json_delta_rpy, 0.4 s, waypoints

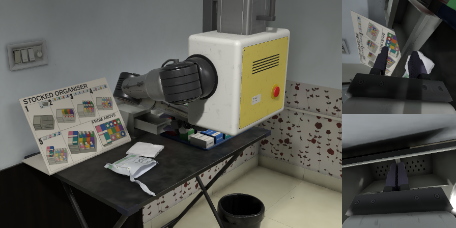R 741 -299 816, 50 0 -87, 1 -100 0, 2. L 424 -129 864, 96 12 -24, -22 -15 -96, 45. Base. Camera -679 1087 1467, 63 -71 -33, -75 -66 -1

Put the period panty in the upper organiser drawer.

{"right": {"position": {"x": 0.5, "y": -0.2, "z": 0.0}, "rotation": {"roll": 0.1, "pitch": 0.2, "yaw": 0.0}, "grip": 0.04}, "left": {"position": {"x": 6.6, "y": 22.6, "z": 37.7}, "rotation": {"roll": -12.8, "pitch": 12.9, "yaw": 15.7}, "grip": 0.83}}
